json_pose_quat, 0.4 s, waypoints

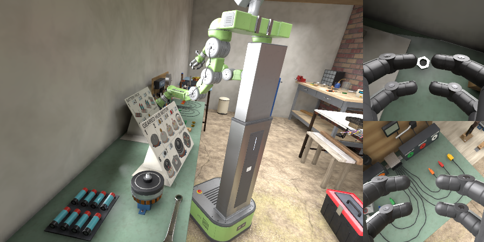R 665 -81 399, 61 11 -78, 19 -98 1, 27, tips 18 -21 131, 18 21 130, -18 21 131, -18 -22 131. L 586 393 46, 29 62 -73, 91 -42 0, 14, tips 19 15 131, 18 -15 131, -18 -15 131, -18 15 131. Base. Camera -800 1028 564, 77 -53 -36, -54 -84 8
{"right": {"position": [0.665, -0.081, 0.399], "rotation": [0.029, -0.939, -0.092, -0.329], "gripper": 0.027, "thumb": [0.018, -0.021, 0.131], "index": [0.018, 0.021, 0.130], "middle": [-0.018, 0.021, 0.131], "ring": [-0.018, -0.022, 0.131]}, "left": {"position": [0.586, 0.393, 0.046], "rotation": [0.197, -0.783, -0.501, -0.312], "gripper": 0.014, "thumb": [0.019, 0.015, 0.131], "index": [0.018, -0.015, 0.131], "middle": [-0.018, -0.015, 0.131], "ring": [-0.018, 0.015, 0.131]}, "base": [0.000, 0.000, 0.000]}

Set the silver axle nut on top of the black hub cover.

{"right": {"thumb": [0.018, -0.022, 0.131], "middle": [-0.018, 0.021, 0.130], "ring": [-0.018, -0.021, 0.131]}, "left": {"position": [0.589, 0.417, 0.036], "rotation": [0.214, -0.746, -0.563, -0.285], "gripper": 0.015}}
